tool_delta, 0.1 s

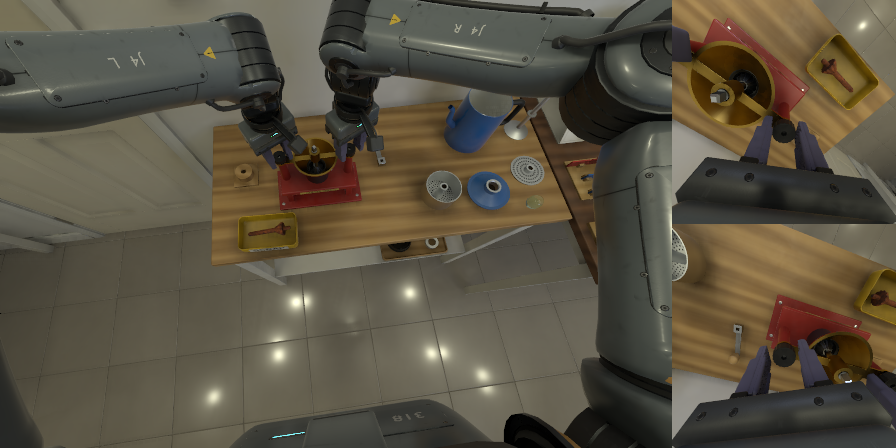R 31 520 352, 0 100 0, -82 0 -58, 39. L -128 521 332, 0 100 0, -81 0 -58, 33. Base. Camera 1489, 0 95 31, 100 0 0

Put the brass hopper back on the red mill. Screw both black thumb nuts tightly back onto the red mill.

R500500500500500500501 L500500500500500500507 B500500500
